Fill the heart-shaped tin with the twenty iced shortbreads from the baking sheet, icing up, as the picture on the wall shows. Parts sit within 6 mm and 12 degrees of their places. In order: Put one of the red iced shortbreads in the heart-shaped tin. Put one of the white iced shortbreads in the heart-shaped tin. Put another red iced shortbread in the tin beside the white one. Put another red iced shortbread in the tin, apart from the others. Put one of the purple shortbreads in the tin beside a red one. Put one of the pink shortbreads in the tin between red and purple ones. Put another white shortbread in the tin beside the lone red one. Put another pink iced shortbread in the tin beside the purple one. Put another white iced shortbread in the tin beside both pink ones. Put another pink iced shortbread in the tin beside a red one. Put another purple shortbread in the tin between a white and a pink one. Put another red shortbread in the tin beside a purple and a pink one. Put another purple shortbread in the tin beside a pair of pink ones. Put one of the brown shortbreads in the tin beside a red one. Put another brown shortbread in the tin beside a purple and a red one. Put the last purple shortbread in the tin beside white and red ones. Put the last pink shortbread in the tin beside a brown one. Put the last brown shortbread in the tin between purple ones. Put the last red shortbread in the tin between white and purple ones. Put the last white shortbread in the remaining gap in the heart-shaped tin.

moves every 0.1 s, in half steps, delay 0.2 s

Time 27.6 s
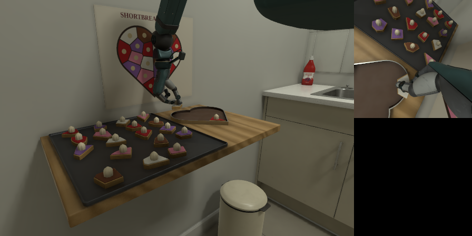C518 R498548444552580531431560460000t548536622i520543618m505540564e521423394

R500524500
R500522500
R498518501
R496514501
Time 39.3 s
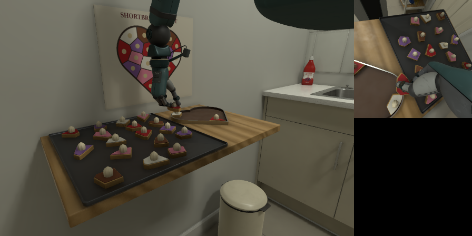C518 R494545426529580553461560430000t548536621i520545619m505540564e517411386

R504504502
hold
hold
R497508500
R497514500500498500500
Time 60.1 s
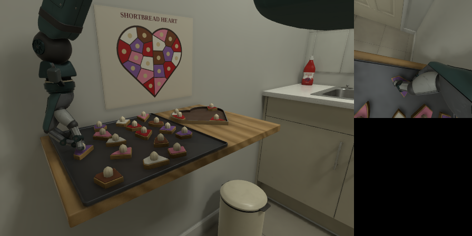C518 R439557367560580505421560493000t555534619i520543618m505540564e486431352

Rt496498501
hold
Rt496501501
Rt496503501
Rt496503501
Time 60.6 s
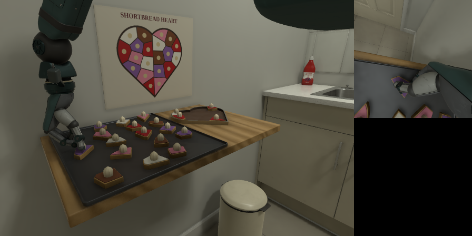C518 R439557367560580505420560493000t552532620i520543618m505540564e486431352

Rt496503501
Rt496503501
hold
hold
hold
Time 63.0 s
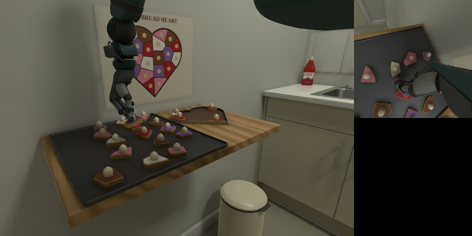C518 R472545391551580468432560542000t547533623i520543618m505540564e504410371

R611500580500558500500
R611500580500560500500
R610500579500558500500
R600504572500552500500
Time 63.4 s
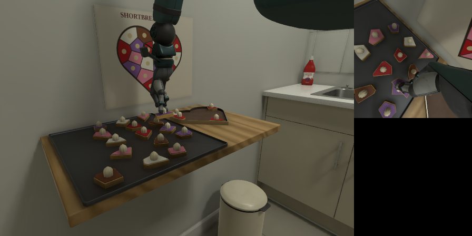C518 R495545407533580449457560567000t547533623i520543618m505540564e519407385

R582506560500544500500
R558512541500530500500
R535516526500518500500
R515512513500508500500
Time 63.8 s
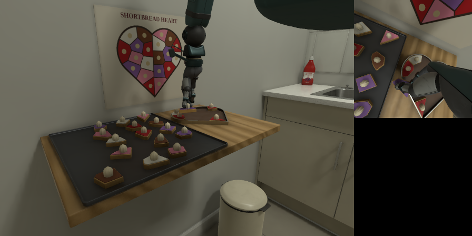C518 R514545421513580441483560578000t547533623i520543618m505540564e534407395

R505504503
hold
hold
R500502500500508500500
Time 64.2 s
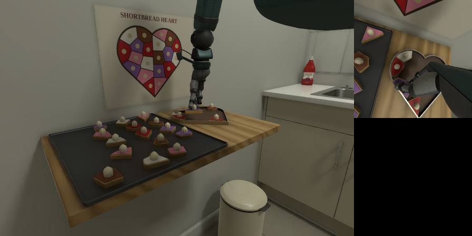C518 R521548426506580440493561579000t547533623i520543618m505540564e538410397

R500504500500518500500
R502506499500522500500
R502510499500520500500
R502518499500512500500
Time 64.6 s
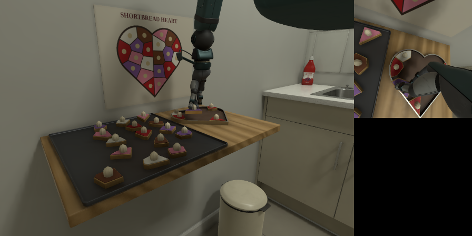C518 R520548425502580440498560580000t547533623i520543618m505540564e538410397

R500524500
R500524500
R500522500
R497516500503500500500
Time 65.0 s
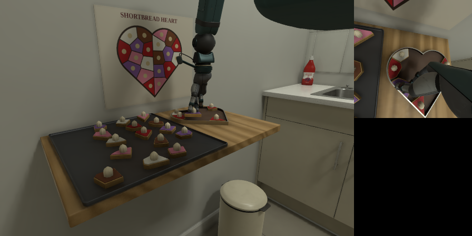C518 R521551425496580440505561579000t547533623i520543618m505540564e538412399

R496512498
R498508497
R499506498
hold
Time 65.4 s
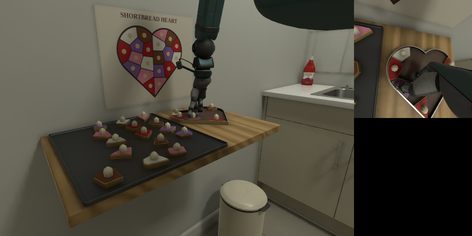C518 R520556425496580440505560580000t547533623i520543618m505540564e537415400

hold
hold
Rt503499499
Ri500501500
Rt504499498
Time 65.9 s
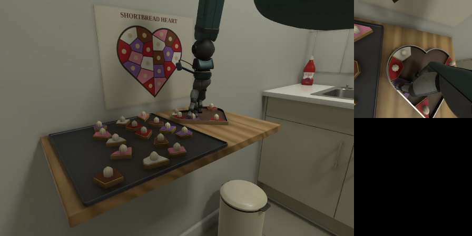C518 R520556425496580440505560580000t547532623i520543618m505540564e537416400

Rt503499499
Rt503499499
Rt503498499
Ri500499500
Rt503498499
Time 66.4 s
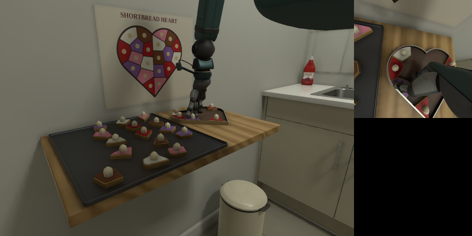C518 R520556425496580440505560580000t552531621i520544618m505540564e537416400

hold
Rt502499499
Rt502499499
Rt502499499
Rt507495497
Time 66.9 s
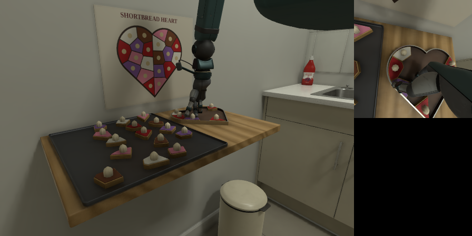C518 R520556425496580440505560580000t556529619i520543618m505540564e537416400

R503498500
R503494500t505496498
R503488500t500499500
R502480499t497502501
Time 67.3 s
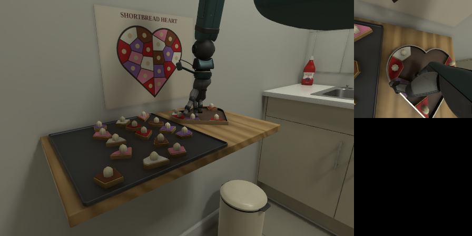C518 R520556425496580440505560580002t562525617i520543618m505540564e537416400

R500472500t496503501
R499466498
R489472493t498502501
R475482487499502498500
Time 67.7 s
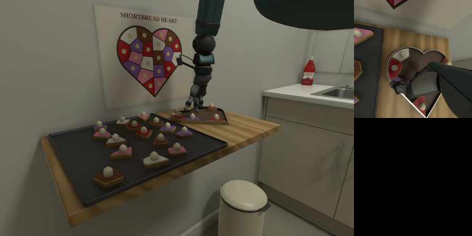C518 R520551425496580441505560580000t559526617i520543618m505540564e538412399

R456490476
R438492467500502500500
R422496459500504500500
R413498454500506500500
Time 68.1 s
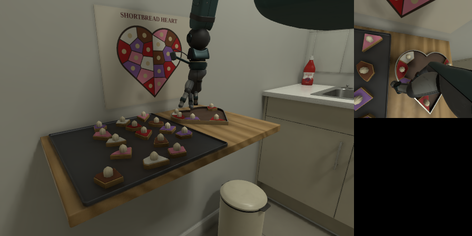C518 R513548421495580440506560580000t558528618i520543618m505540564e535409395

R409500452
R408500450500504500500
R409500449500506500500
R411500451
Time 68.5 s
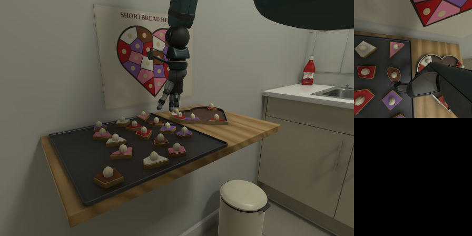C518 R495547411494580440508560579000t558528618i520543618m505540564e523408389

R409498452500504500500
R409500452500504500500
R411500451500504500500
R412500452500504500500
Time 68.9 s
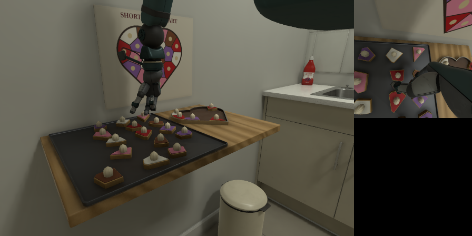C518 R475547400492580440511560579000t558528618i520543618m505540564e511410380

R421502458500504500500
R433506463500504500500
R452512474501504502500
R472518484
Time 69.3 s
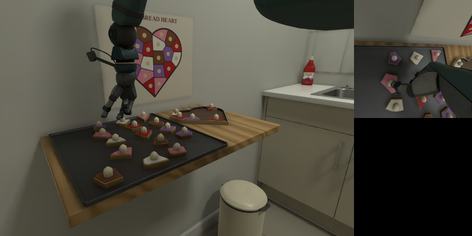C518 R457548391490580440514560579000t558527618i520543618m505540564e502414372

R488514494i500501500
hold
hold
hold
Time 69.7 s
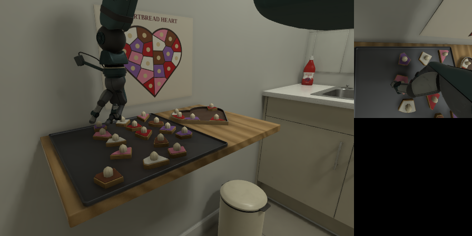C518 R451550388489580441514560579000t558527618i520543618m505540564e498418369

hold
Rt501483499
Rt500499500
Rt497513500
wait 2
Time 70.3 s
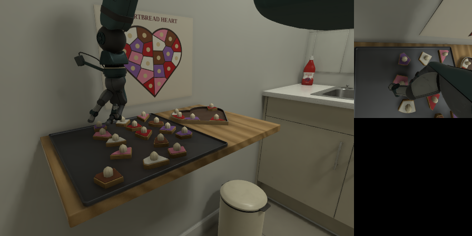C518 R451550388489580441514560579008t559519618i520544618m505540564e498418369

Rt499504500
hold
hold
hold
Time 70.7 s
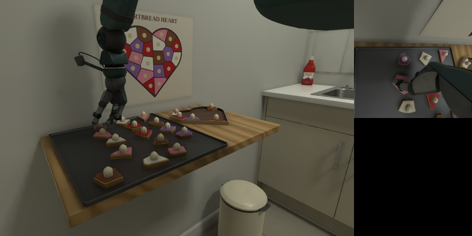C518 R451550388489580441514560579000t555537619i520544618m505540564e498418369

R502508499t500499500
R502516499
R502522499
R500524500
R500520500
R500514500
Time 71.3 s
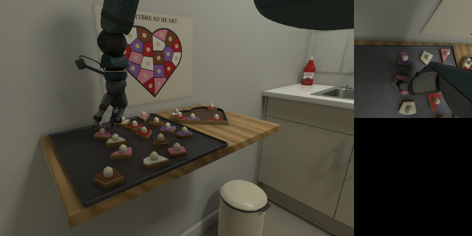C518 R452553388489580441514560579000t555536619i520544618m505540564e497420369

hold
R500502500
hold
hold
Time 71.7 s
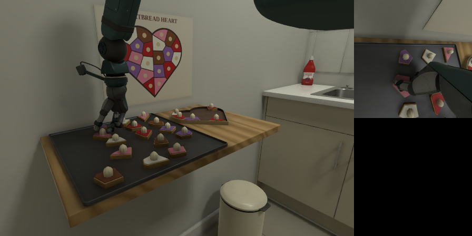C518 R452557387489580441514560579000t555536619i520543618m505540564e497422370

Rt496498501
Ri500499500
Rt496501501
Rt496503501
Rt496503501
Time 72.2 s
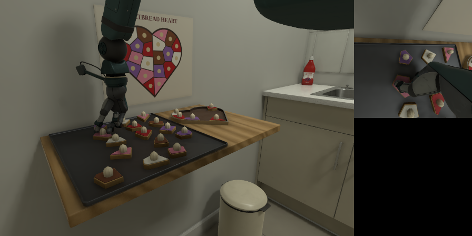C518 R452557388489580441514560579000t552534619i520543618m505540564e497423370

Rt496501501i500501500
Rt496500501
hold
hold
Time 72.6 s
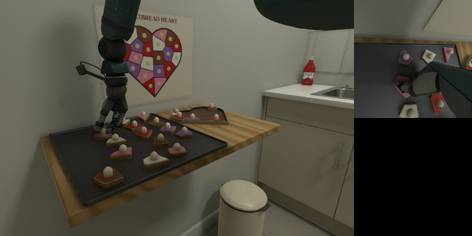C518 R452556388489580441514560579000t549536620i520543618m505540564e497422370

Ri500501501
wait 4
R500498500
R500494500
R500486500
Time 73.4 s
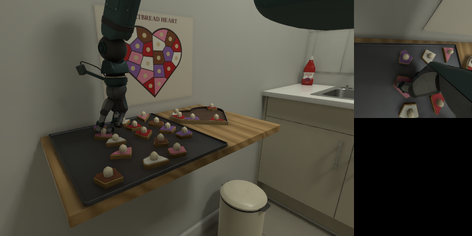C518 R452556388489580441514560579000t548536621i520543618m505540564e497422370

R500476500
R500466500
R501462502500498500500
R513466507499492498500
